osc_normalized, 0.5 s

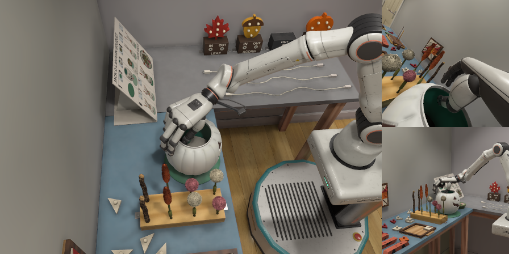R 739 -6 185, 41 29 -86, 70 50 51, 41, tips 21 35 176, 34 97 178, 9 97 178, -14 58 87, -31 57 79. Base. Camera 763 539 1057, -8 -58 -81, -100 9 3

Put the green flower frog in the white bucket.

[-0.107, -0.067, 0.105, 0.014, -0.022, 0.014, 0.38, 0.000, 0.000, 0.000, 0.000, 0.000, 0.000, 0.000, 0.000, 0.000, 0.001, -0.001, 0.029, -0.002, -0.004, 0.024, 0.000, 0.000, 0.000]
